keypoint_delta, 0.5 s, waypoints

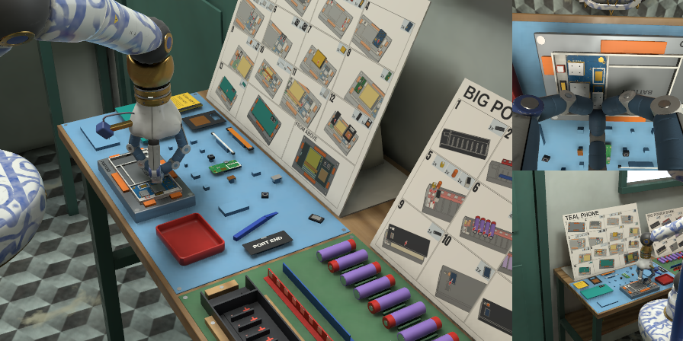R -171 677 1059, 0 100 0, -1 0 100, 7, tips 0 -14 133, 12 7 133, -6 3 132. Base. Camera 717, 0 53 85, 100 0 0

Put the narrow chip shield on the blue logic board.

R499510501500499504500499495t500502499i498498499m500500499
